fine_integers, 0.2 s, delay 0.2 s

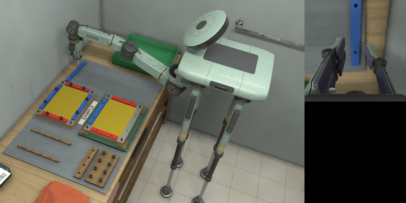R 920 -21 108, 0 0 -100, 100 -7 0, 37. Base. Camera 6 1367 1457, 18 -67 -72, -93 -35 10
92048,-2129,10773,22942,21456,-15,3656,0,0,0

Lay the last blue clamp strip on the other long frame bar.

92094,-1171,6341,22945,21456,-14,3656,3,-12,1
